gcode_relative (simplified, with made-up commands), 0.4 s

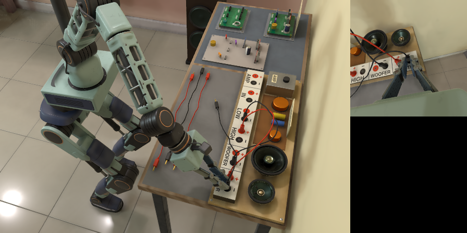R 610 -346 921, 65 -6 -76, -7 -100 1, 11. Base. Camera 630 -831 1801, -19 61 -77, 97 24 -5

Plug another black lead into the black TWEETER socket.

G91 G1 X-4.0 Y1.2 Z-14.2 A0.0 B0.0 C0.0 S0.5
